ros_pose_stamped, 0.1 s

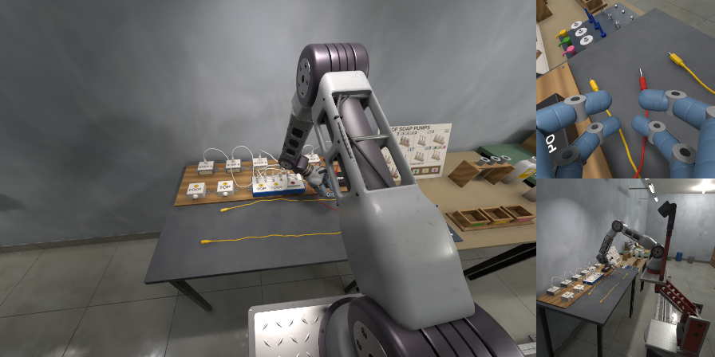R 716 -153 110, -26 -77 -58, -86 46 -23, 22, tips 18 -19 131, 18 19 130, -18 13 146, -18 -13 146. Base. Head -6 45. Camera 231 182 692, 71 -7 -70, -10 -100 0
pose: {position: {x: 0.7157, y: -0.1532, z: 0.1098}, orientation: {x: 0.411, y: -0.788, z: 0.320, w: 0.329}}
gripper: {position: 0.0224}
thumb: {thumb_x: 0.0184, thumb_y: -0.0192, thumb_z: 0.1307}
index: {index_x: 0.0184, index_y: 0.0192, index_z: 0.1304}
middle: {middle_x: -0.0184, middle_y: 0.0133, middle_z: 0.1463}
ring: {ring_x: -0.0184, ring_y: -0.0133, ring_z: 0.1461}
base: {forward: 0.0000, left: 0.0000, turn_left: 0.000}
head: {pan: -0.100, tilt: 0.780}

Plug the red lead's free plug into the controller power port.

pose: {position: {x: 0.6920, y: -0.1817, z: 0.0930}, orientation: {x: 0.446, y: -0.753, z: 0.297, w: 0.382}}
thumb: {thumb_x: 0.0184, thumb_y: -0.0193, thumb_z: 0.1308}
index: {index_x: 0.0184, index_y: 0.0196, index_z: 0.1305}
middle: {middle_x: -0.0184, middle_y: 0.0135, middle_z: 0.1463}
ring: {ring_x: -0.0184, ring_y: -0.0139, ring_z: 0.1466}
head: {pan: -0.101, tilt: 0.780}
